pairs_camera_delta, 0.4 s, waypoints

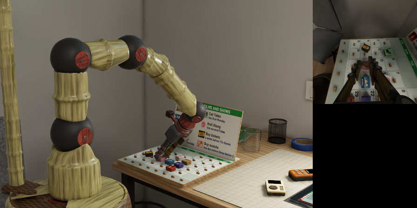R 19 202 2109, -45 62 64, 70 -19 69, 25. Base. Camera 785, -1 -97 -26

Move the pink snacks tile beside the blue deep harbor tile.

position x=+0 y=+1 z=+0 rotation rx=+0.0 ry=+0.0 rz=+0.1 grip=+15 | base forward=+0 left=+0 turn_left=+0.0
